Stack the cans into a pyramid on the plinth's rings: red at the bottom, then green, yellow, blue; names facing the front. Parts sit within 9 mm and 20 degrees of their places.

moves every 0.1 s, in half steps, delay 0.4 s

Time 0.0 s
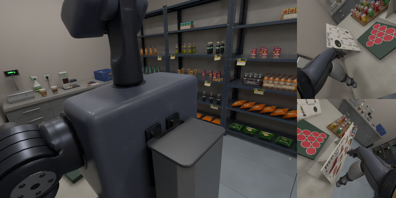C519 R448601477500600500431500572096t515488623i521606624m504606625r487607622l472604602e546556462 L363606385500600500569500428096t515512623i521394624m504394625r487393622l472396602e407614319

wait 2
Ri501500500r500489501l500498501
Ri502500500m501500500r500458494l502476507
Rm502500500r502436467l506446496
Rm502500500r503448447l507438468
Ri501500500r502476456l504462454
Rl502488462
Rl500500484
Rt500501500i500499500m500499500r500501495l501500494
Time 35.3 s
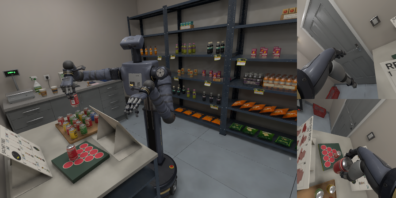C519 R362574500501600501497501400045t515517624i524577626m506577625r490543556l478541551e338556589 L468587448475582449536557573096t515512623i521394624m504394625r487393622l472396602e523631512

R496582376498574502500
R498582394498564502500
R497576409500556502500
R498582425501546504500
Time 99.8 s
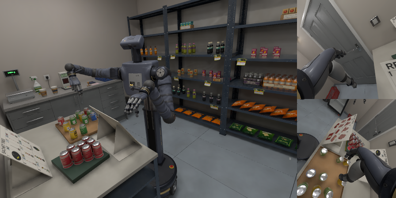C519 R341585577494599510550511414062t515508625i524585625m506585625r490540566l478539560e358563658 L468587448474582449536557573096t515512623i521394624m504394625r487393622l472396602e524630512

R451596626506548501500e584522547
R454602619504548501500e574530533
R461602595504542501500
R475602560504532501500
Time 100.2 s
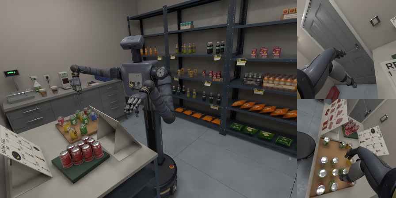C519 R329600608499599515512515402062t515508625i524585625m506585625r490540566l478539560e378568674 L468587448474582449536557573096t515512623i521394624m504394625r487393622l472396602e524630512

R487598529502522502500
R494594509e512532498
R498578500500502502500
R500550498
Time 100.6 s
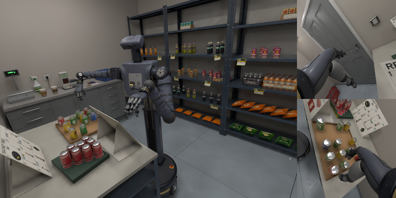C519 R322622626503598517484517403062t515508625i524585625m506585625r490540566l478539560e390573679 L468587448474582449536557573096t515512623i521394624m504394625r487393622l472396602e524630512

R502526500
hold
hold
R500498498
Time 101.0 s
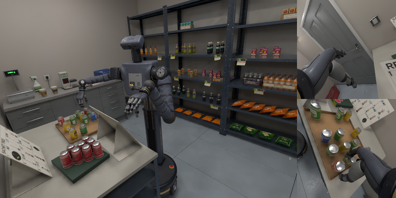C519 R322637627503598517481517403062t515508625i524585625m506585625r490540566l478539560e391578678 L468587448474582449536557573096t515512623i521394624m504394625r487393622l472396602e524630512

hold
hold
R500526500
R500552500i500499500
R500556500t500505500i500497500m500497500r500500499l500500499
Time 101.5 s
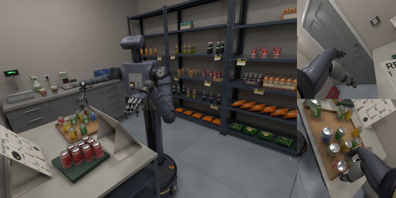C519 R322637627503598517481517403062t515508625i524585625m506585625r490540566l478539560e392579678 L468587448474582449536557573096t515512623i521394624m504394625r487393622l472396602e524630512

R500544500t500503500i500496500r500500501l501500500
R500528500t500511500i500489500m500489500
R500512500t500511500i500488500m500488500r500500501
Rt500511500i500489500m500488500
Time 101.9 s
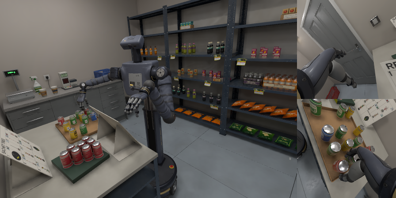C519 R322645627503598517481517403062t515509625i524585625m506585625r490540566l478539560e391581677 L468587448474582449536557573096t515512623i521394624m504394625r487393622l472396602e524630512

Rt501508499i500498500m500498499r500500499l500500499
R500502502t502519496i499495498m500495497r500500497l500500498
Rt502528494i499491498m500491496l500500497
R500498500t502526495i499489498m500489497r500500497l501500497
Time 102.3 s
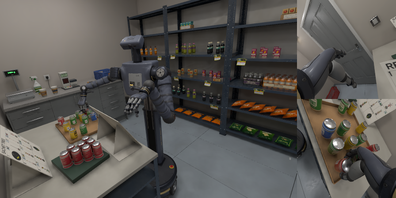C519 R322650627503599517481517403048t515514625i524577626m506577626r490540566l479539560e391582677 L468587448474582449536557573096t515512623i521394624m504394625r487393622l472396602e524630512

R500486498t502526494i498485498m499485497r500500497
R500466498r500500497l501501497e503494504
R500430500r500500497e505482507
R502398500500502500500e504470509
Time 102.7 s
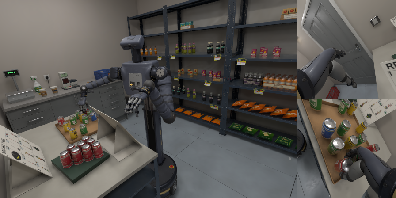C519 R322650627503599517481517403047t515516624i524577625m507578625r490540564l479539557e391582677 L468587448474582449536557573096t515512623i521394624m504394625r487393622l472396602e524630512

R503384495500506500500m500486496r500501497l500500498e502464510
R504390489500510500500e502470508
R509420464500524500500
R515454432500542500500r499501498l500501499
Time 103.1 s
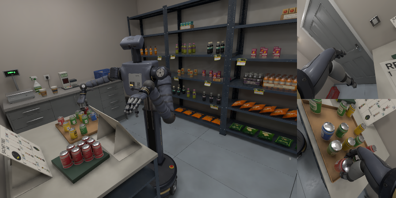C519 R322636627503599517481517403046t515516624i523577626m506578626r490540560l479540554e392578678 L468587448474582449536557573096t515512623i521394624m504394625r487393622l472396602e524630512

R524482402500552500500
R532496380500558500500e466484490
R536502371500558500500t501526494r500501499l500501499e440490475
R534502369498558500500e419490461
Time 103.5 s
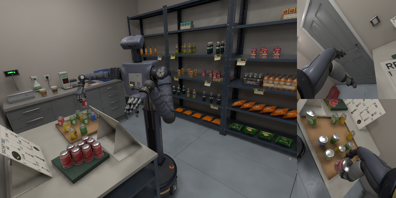C519 R323619621505599516468517407046t515516624i523577626m506578626r490541558l479540553e392572679 L468587448474582449536557573096t515512623i521394624m504394625r487393622l472396602e524630512

R532502372498558500500e400488444
R533500374498558500500e382482417
R532500372498560500500e371472391
R534500369498562500500
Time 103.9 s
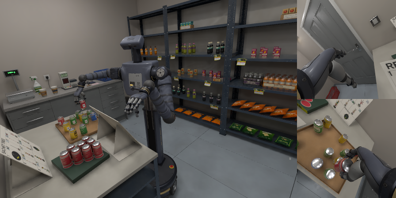C519 R330619596511598514433518428046t515516624i523577626m506578626r490542556l478541551e379569674 L468587448474582449536557573096t515512623i521394624m504394625r487393622l472396602e524630512

R537502366498560500500
R537500365498560500500
R537500366500560500500e433450299
R537500366500560500500
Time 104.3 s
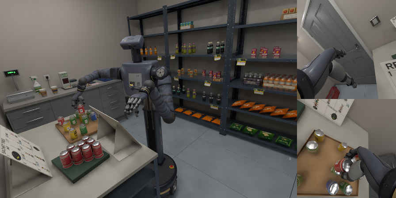C519 R339619565516599506407517468046t515516624i523577626m506578626r490542556l478541551e353563651 L468587448475582449536557573096t515512623i521394624m504394625r487393622l472396602e523631512

R537498366498560502500
R539500366498560500500
R539500366498560500500
R539502366498558500500e550504338
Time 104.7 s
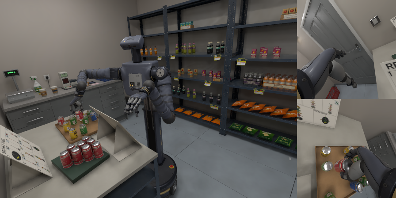C519 R346620536516599499402516511046t515516624i523577626m506578626r490542556l478541551e337554609 L468587448475582449536557573096t515512623i521394624m504394625r487393622l472396602e524630512

R538502370498558500500e565506349
R535500373498556500500e577514361
R533514386500550500500e584526378
R528530403498544500500e584532398
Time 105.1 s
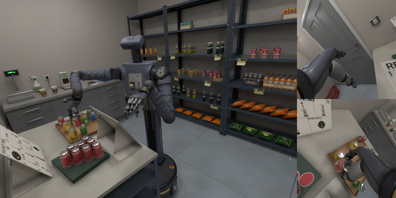C519 R353620510514599493414516548046t515516624i523577626m506578626r490542556l478541551e344553571 L468587448475582449536557573096t515512623i521394624m504394625r487393622l472396602e524630512

R520548423498536502500
R511568449498524502500
R505574473498512500500
R498554490498504500500
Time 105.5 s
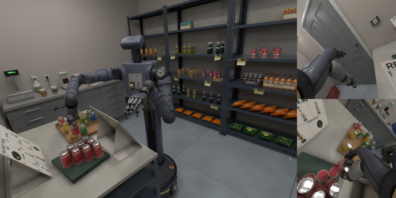C519 R362624481510599488442516580046t515516624i523577626m506578626r490542556l478541551e362558544 L468587448475582449536557574096t515512623i521394624m504394625r487393622l472396602e524631512

R496528499
R496510503
hold
hold
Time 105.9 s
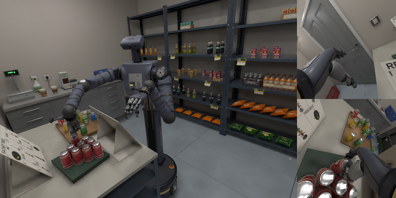C519 R364637474508599487452515587046t515516624i523577626m506578626r490542556l478541551e373568535 L468587448475582449536557574096t515512623i521394624m504394625r487393622l472396602e524631512

R502506498
R504514497
R506516499
R506512499t501520496i499489498m500489497r500501500
